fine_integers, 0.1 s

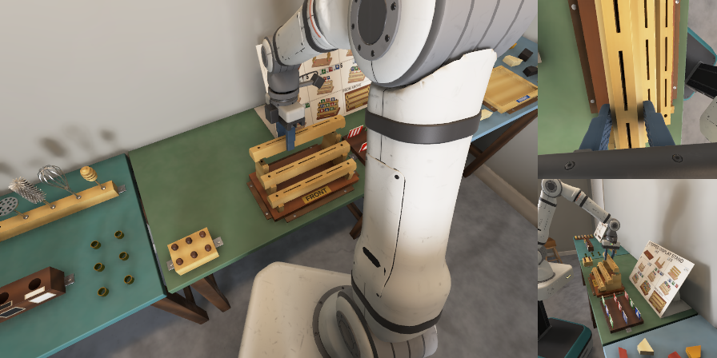R 455 199 156, -17 -12 -98, -77 -60 21, 35. Camera -7 162 673, 54 10 -83, 18 -98 0
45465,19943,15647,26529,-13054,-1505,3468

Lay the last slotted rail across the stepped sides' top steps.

45720,19443,14350,26545,-12939,-1368,11
